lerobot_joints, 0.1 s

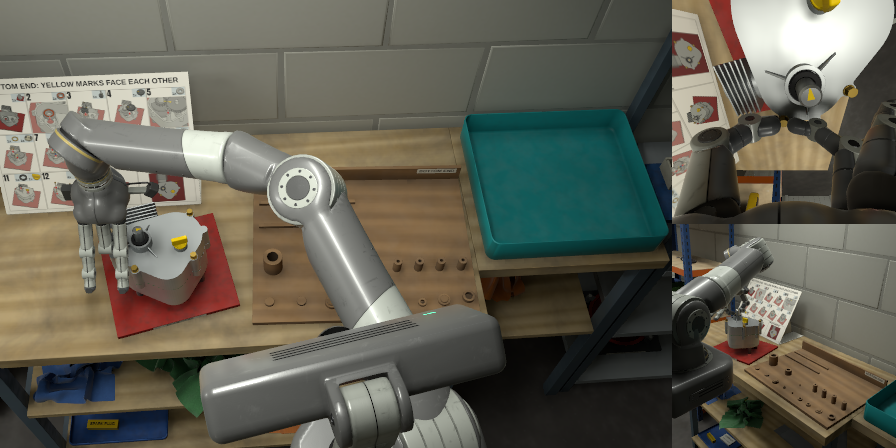R joints -10 71 65 60 -89 94 -135, 626 434 165, 0 0 -100, -98 17 0, 7, tips 0 -16 158, 30 123 159, 0 14 160, -30 120 161. Torso joints 866. Base. Camera -229 240 1441, 52 -15 -84, -21 -98 4
{"j1.pos": -10.1, "j2.pos": 71.4, "j3.pos": 64.7, "j4.pos": 60.4, "j5.pos": -89.1, "j6.pos": 94.2, "j7.pos": -134.9, "grip.pos": 5, "thumb_x.pos": 0.0, "thumb_y.pos": -16.3, "thumb_z.pos": 158.1, "index_x.pos": 30.3, "index_y.pos": 122.8, "index_z.pos": 158.7, "middle_x.pos": 0.0, "middle_y.pos": 14.1, "middle_z.pos": 160.4, "ring_x.pos": -30.3, "ring_y.pos": 120.0, "ring_z.pos": 161.1, "t1.pos": 865.7, "forward.pos": 0.0, "left.pos": 0.0, "turn_left.pos": 0.0}

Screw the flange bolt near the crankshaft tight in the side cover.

{"j1.pos": -10.1, "j2.pos": 71.4, "j3.pos": 64.7, "j4.pos": 60.4, "j5.pos": -89.1, "j6.pos": 94.2, "j7.pos": -134.3, "grip.pos": 1, "thumb_x.pos": 0.0, "thumb_y.pos": -13.9, "thumb_z.pos": 157.6, "index_x.pos": 30.3, "index_y.pos": 124.3, "index_z.pos": 157.3, "middle_x.pos": 0.0, "middle_y.pos": 11.3, "middle_z.pos": 160.3, "ring_x.pos": -30.3, "ring_y.pos": 124.5, "ring_z.pos": 156.9, "t1.pos": 865.7, "forward.pos": 0.0, "left.pos": 0.0, "turn_left.pos": 0.0}
